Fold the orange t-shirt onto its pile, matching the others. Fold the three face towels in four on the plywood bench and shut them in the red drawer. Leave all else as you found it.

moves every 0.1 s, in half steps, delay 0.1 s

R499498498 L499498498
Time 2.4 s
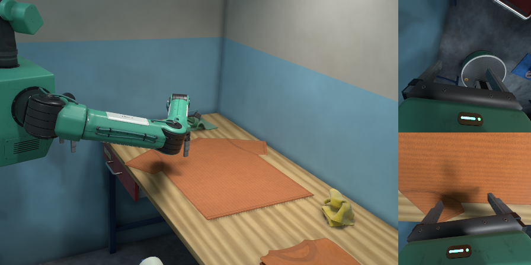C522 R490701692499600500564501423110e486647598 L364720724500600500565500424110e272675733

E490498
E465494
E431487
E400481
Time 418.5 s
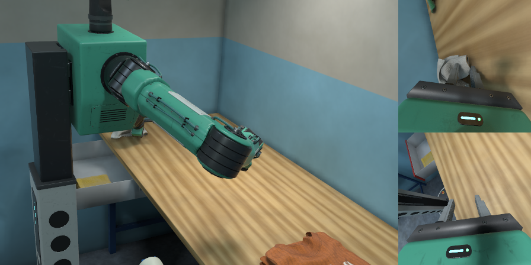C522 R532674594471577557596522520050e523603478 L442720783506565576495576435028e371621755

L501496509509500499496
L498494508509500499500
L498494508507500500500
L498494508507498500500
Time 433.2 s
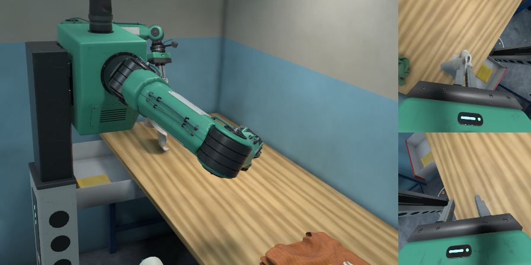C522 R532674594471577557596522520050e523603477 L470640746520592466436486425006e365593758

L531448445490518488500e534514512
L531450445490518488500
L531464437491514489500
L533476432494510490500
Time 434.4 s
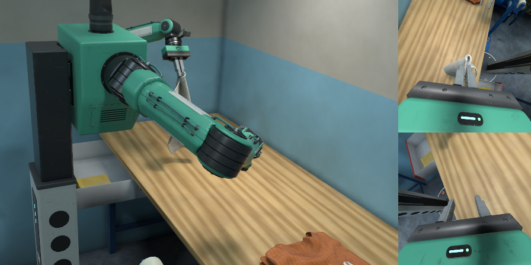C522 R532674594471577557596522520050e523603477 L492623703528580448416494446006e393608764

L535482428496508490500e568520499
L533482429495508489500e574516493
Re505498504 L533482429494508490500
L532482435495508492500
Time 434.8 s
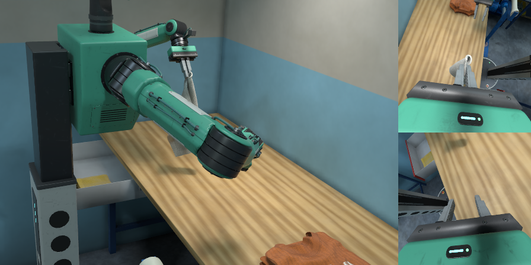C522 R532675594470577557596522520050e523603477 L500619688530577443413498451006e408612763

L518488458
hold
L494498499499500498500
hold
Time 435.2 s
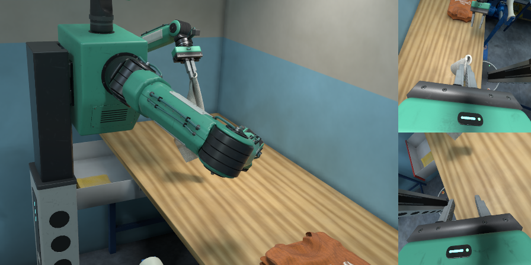C522 R532675594470577557595522520050e523602478 L504617681531575441411500454006e418614762

hold
E494497
E473485
E442468
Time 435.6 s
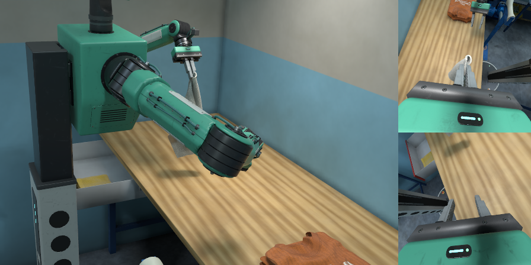C522 R532674594471577557596522520050e523602478 L504617681531574441411500454006e418614762

L497498499 E414451
E401444
E409448
E437464
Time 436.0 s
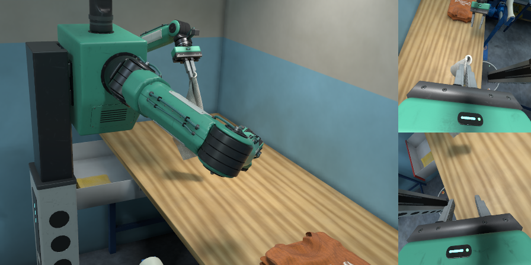C522 R532674594471577557596522520050e523602478 L504617681531574441411500454006e418614762

hold
hold
hold
hold
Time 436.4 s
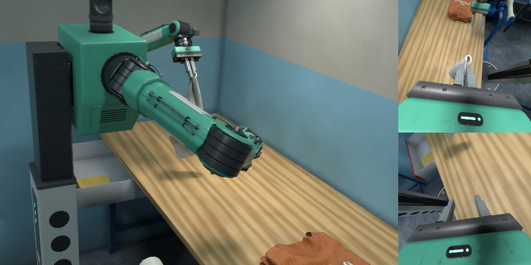C522 R532674594470577557596522520050e523602478 L504617681531574441411500454006e418614762

hold
hold
hold
hold
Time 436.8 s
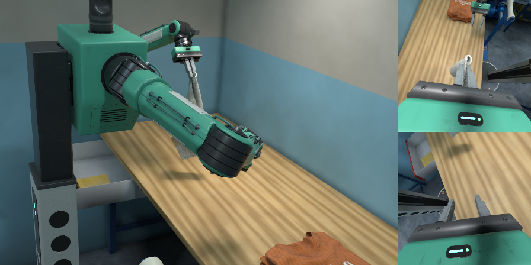C522 R532674594470577557596522520050e523602478 L504617681531574441411500454006e418614762

hold
hold
hold
hold
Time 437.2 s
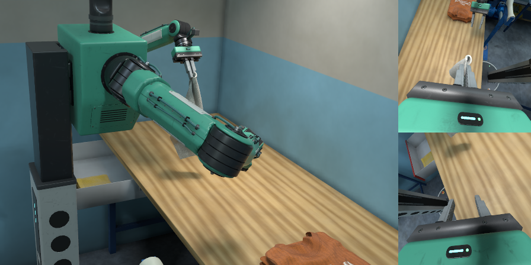C522 R532674594470577557596522520050e523602478 L504617681531574441411500454006e418614762

hold
hold
hold
hold
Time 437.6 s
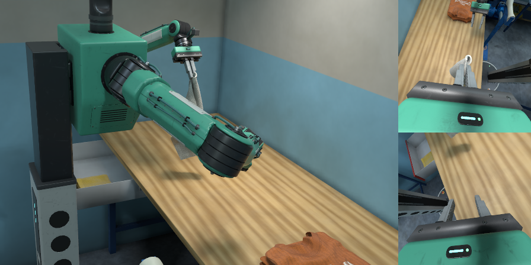C522 R532674594470577557596522520050e523602478 L504617681531574441411500454006e418614762

R496498503502498501500
R492498520513496500500
R486500540526494502497
R484500548532494503500
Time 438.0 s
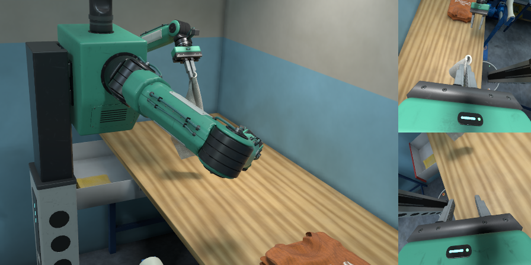C522 R531674597469573561595521523050e524603478 L504617681531574441411500454006e418614762

R486498549532494503500
R484498548532494503500
R483498550532494503500
R483498550533496502500
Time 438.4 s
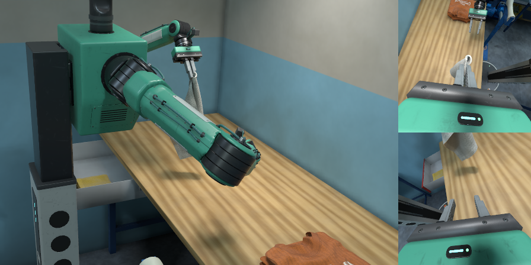C522 R528675608464555575593517532047e526609481 L504617681531574441411500454006e418614762

R484498548533496502500
R484498548532494503500
R484498548532492503497
R483498550533494502500
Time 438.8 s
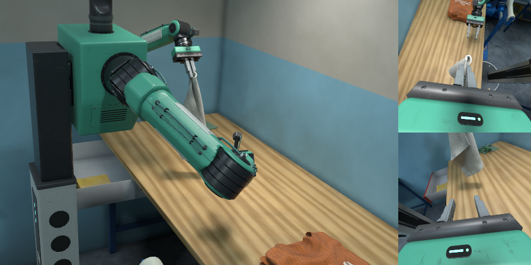C522 R525674618459535584591511539047e527620486 L504617681531574441411500454006e418614762

R483498550533494502500
R482498547532494503500
R484498544530494502500e472586540
R490500528518498500500
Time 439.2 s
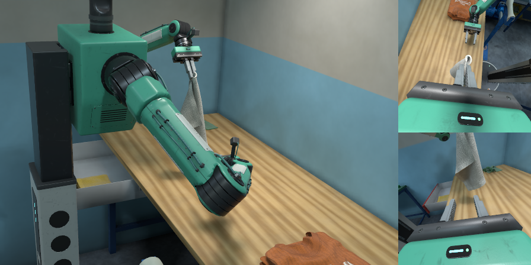C522 R522674629455514588589502545044e525636493 L504617681531574441411500454006e418614762

R495500509506500501500
hold
R498498499
hold
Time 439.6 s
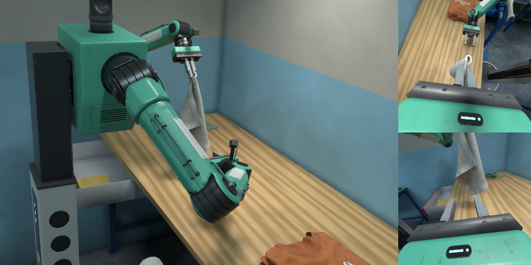C522 R521674631454508589589500546044e521644496 L504617681531574441411500454006e418614762

hold
hold
hold
hold
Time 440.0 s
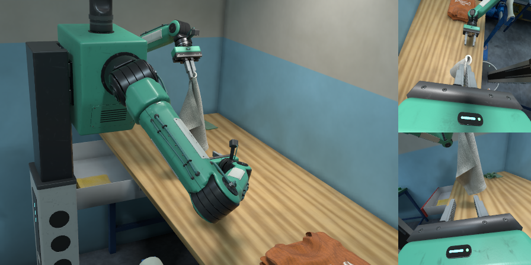C522 R521674631454508589589500546044e521644496 L504617681531574441411500454006e418614762

hold
hold
hold
hold
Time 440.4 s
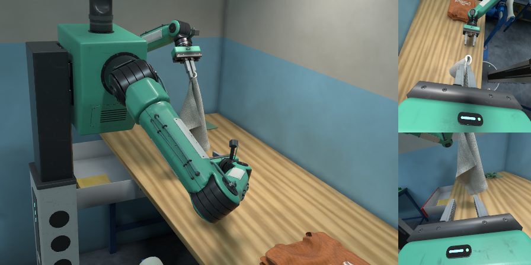C522 R521674631454509589589500546044e522643496 L504617681531574441411500454006e418614762

hold
hold
hold
hold
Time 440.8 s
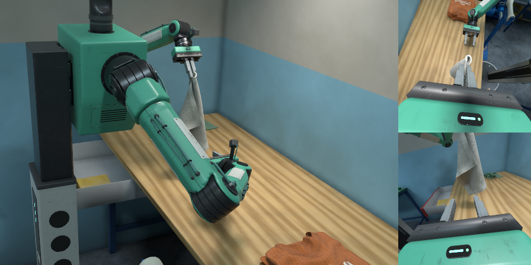C522 R521674631454509589589500546044e522643496 L504617681531574441411500454006e418614762

hold
hold
hold
hold
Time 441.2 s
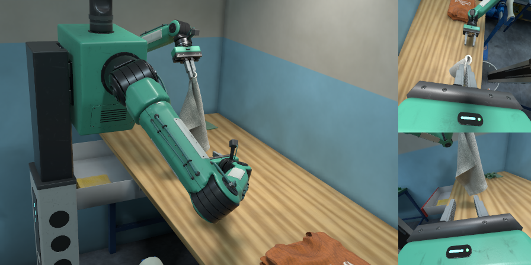C522 R521674631454509589589500546044e522643496 L504617681531574441411500454006e418614762

hold
hold
hold
hold
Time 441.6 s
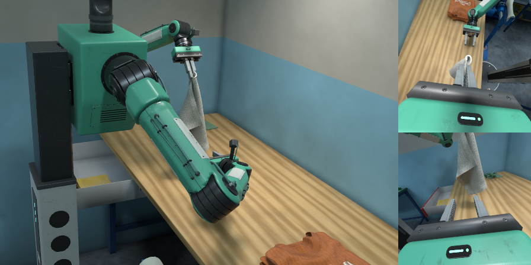C522 R521674631454509589589500546044e522643496 L504617681531574441411500454006e418614762

hold
hold
hold
hold
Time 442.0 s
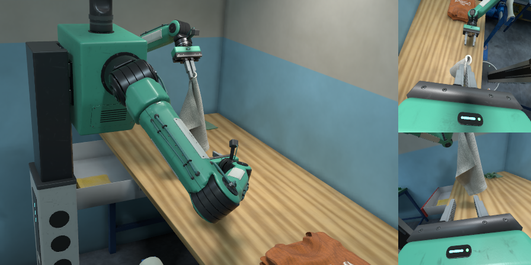C522 R521674631454509589589500546044e522643496 L504617681531574441411500454006e418614762

hold
hold
hold
hold
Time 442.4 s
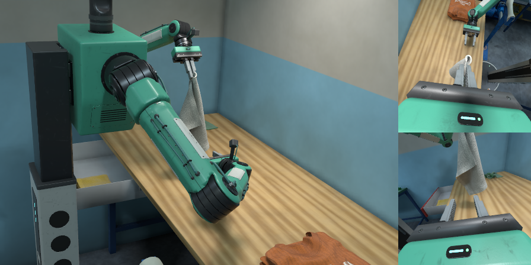C522 R521674631454509589589500546044e522643496 L504617681531574441411500454006e418614762

hold
hold
hold
hold
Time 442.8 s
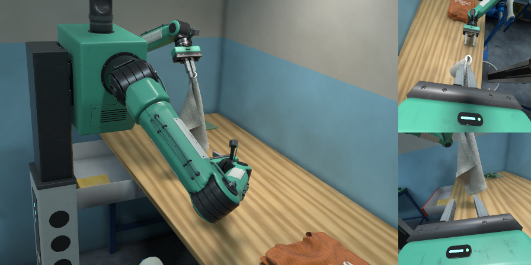C522 R521674631454509589589500546044e522643496 L504617681531574441411500454006e418614762

hold
hold
hold
hold
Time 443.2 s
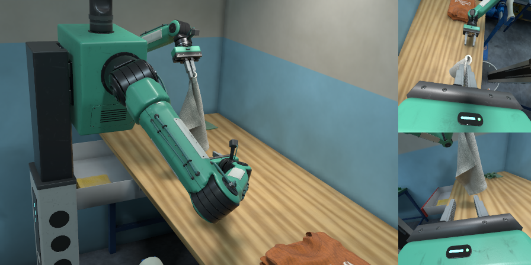C522 R521674631454509589589500546044e522643496 L504617681531574441411500454006e418614762

hold
hold
hold
hold
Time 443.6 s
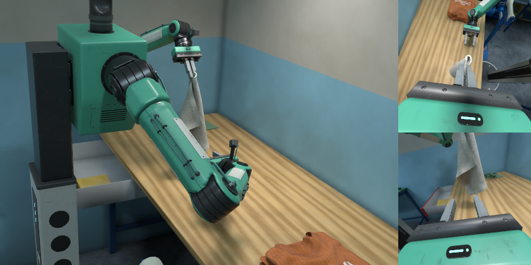C522 R521674631454509589589500546044e522643496 L504617681531574441411500454006e418614762

hold
hold
hold
hold
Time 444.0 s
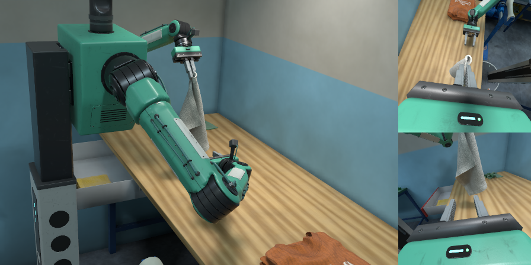C522 R521674631454509589589500546044e522643496 L504617681531574441411500454006e418614762

hold
hold
hold
hold
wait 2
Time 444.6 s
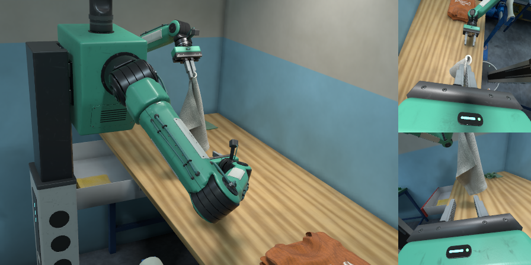C522 R521674631454509589589500546044e522643496 L504617681531574441411500454006e418614762

hold
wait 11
R507492517500488500497e510522532
R517484536502476501500e527534564
R523482546504470502500e541528580
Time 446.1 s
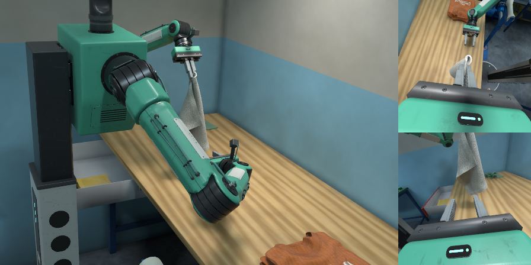C522 R522674632451508587587500549041e522645498 L504617681531574441411500454006e418614762

R524482544502470501497
R521482542502470501500
R519482542503470504500
R521480542503472504500
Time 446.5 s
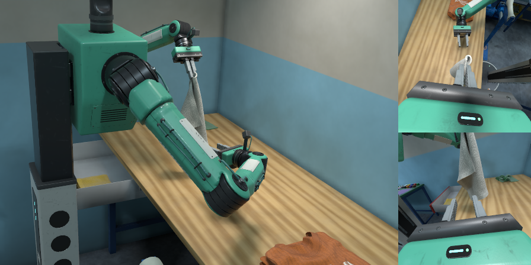C522 R527670642433506574574500567038e531650515 L504617681531574441411500454006e418614762

R520480544502472501500
R507482547502472501500
R496482550501472503497e530494597
R489480551501472503500e525490599
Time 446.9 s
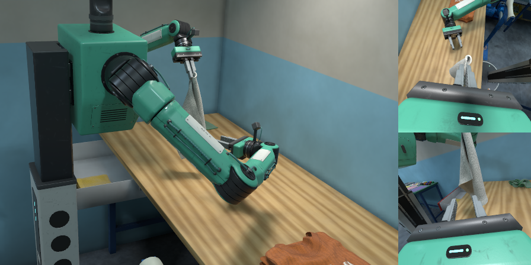C522 R531666652419503558558500581038e538651535 L504617681531574441411500454006e418614762

R487478550501472503500e519490601
R486480552501472503500e513490604
R488482548502476501500e509488599
R491488529502484501500e503490563
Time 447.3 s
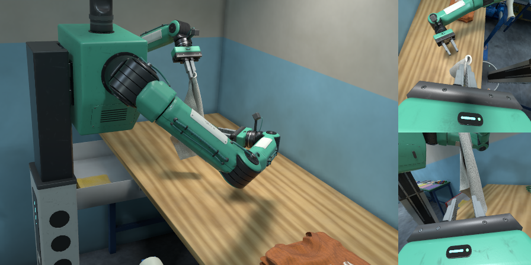C522 R528663663408501540540501592035e542649556 L504617681531574441411500454006e417614762

hold
hold
hold
hold
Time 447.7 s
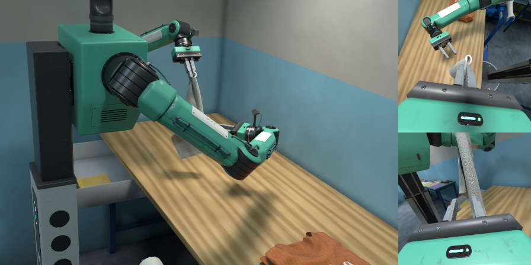C522 R527661667406500533533500594035e543648563 L504617681531574441411500454006e418614762

hold
R501500498
R502500496
hold
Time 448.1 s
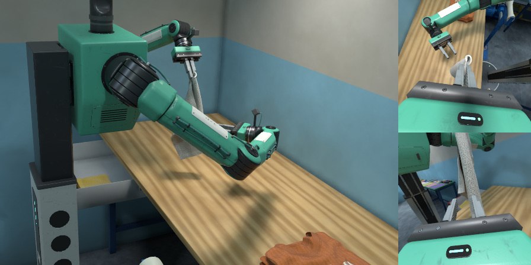C522 R528661667406500533533500594035e543648563 L504617681531574441411500454006e417614762

hold
hold
hold
hold
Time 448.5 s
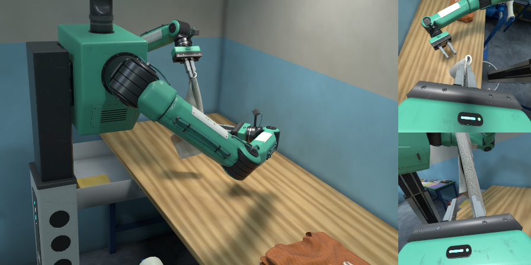C522 R528661667406500533533500594035e543648563 L504617681531574441411500454006e418614762

hold
hold
hold
hold
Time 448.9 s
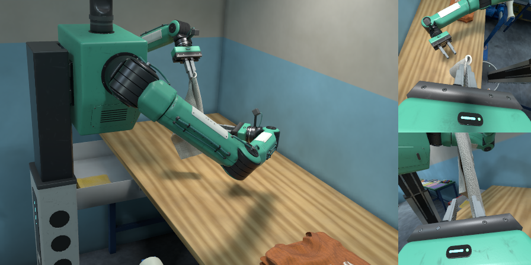C522 R528661667406500533533500594035e543648563 L504617681531574441411500454006e418614762

hold
hold
hold
hold
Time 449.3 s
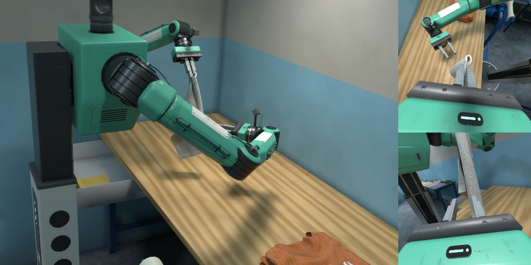C522 R528661667406500533533500594035e543648563 L504617681531574441411500454006e418614762

hold
hold
hold
hold
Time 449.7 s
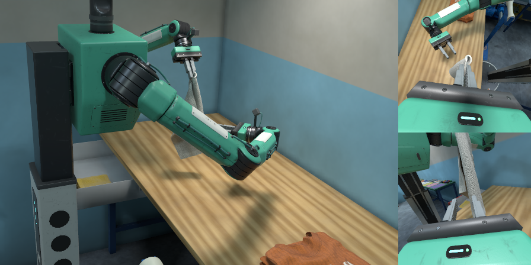C522 R528661667406500533533500594035e543648563 L504617681531574441411500454006e418614762

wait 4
R488494501500492500493
R478492504500484500485
R471490507500478500500
R471492507500480500500
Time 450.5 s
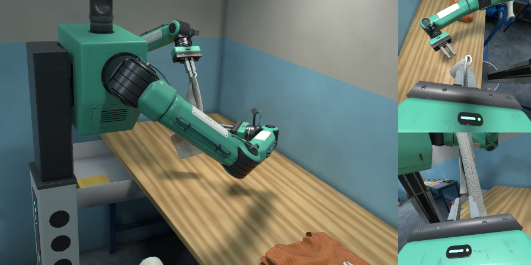C522 R526661668404500528528500596020e543647567 L504617681531574441411500454006e417614762

R475494505500488500500
R481496501
R483498498
R482498500
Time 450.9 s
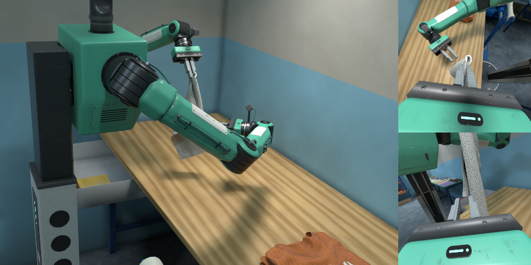C522 R521660669402500518518501598020e542647572 L504617681531574441411500454006e418614762

R484498501
R486498501
R491498500
hold
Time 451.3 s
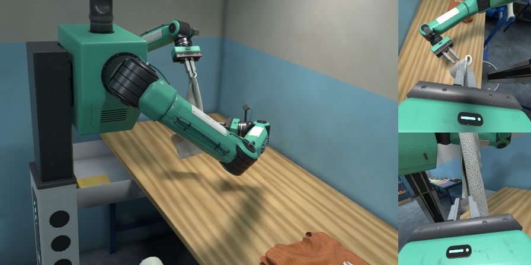C522 R518660670402500518518501598020e542648571 L504617681531574441411500454006e418614762

hold
hold
hold
R497498496
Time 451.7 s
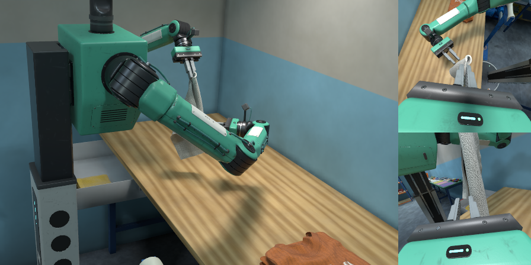C522 R517660670402500518518501598020e541648572 L504617681531574441411500454006e418614762

hold
hold
hold
hold
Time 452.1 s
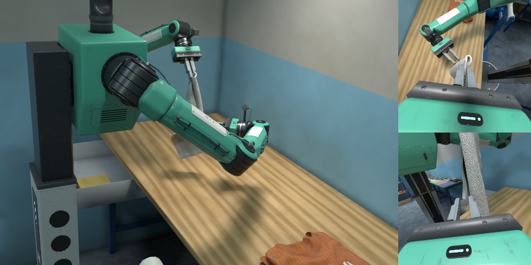C522 R517660670402500519519501598020e541648571 L504617681531574441411500454006e418614762

hold
hold
hold
R495498497
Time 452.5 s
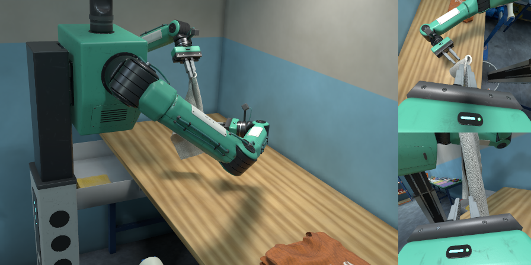C522 R517660670402500519519501598020e541648571 L504617681531574441411500454006e418614762

R489498499e503494504
R486498497
R486496497
R485498499
